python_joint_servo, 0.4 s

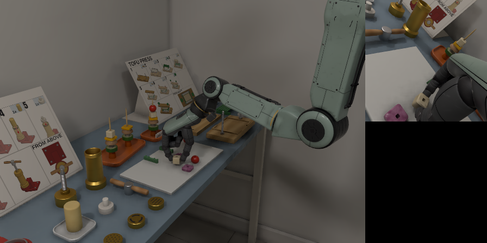R joints 18 -2 102 24 -72 -41, 537 -50 41, 0 0 -100, 93 36 0, 8, tips 20 36 148, 21 75 150, 8 52 81, -13 49 72. Torso joints 720. Camera 38 876 577, 43 -83 -36, -89 -46 0
arm.servo_j([0.311, -0.031, 1.782, 0.411, -1.248, -0.714])
arm.gripper.move(0.008)
arm.move_thumb(0.020, 0.036, 0.148)
arm.move_index(0.021, 0.075, 0.150)
arm.move_middle(0.008, 0.052, 0.081)
arm.move_ring(-0.013, 0.049, 0.072)
torso.move(0.720)

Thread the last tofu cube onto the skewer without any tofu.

arm.servo_j([0.305, 0.055, 1.823, 0.379, -1.350, -0.628])
arm.gripper.move(0.000)
arm.move_thumb(0.020, 0.044, 0.146)
arm.move_index(0.022, 0.068, 0.148)
arm.move_middle(0.009, 0.052, 0.076)
arm.move_ring(-0.013, 0.050, 0.068)
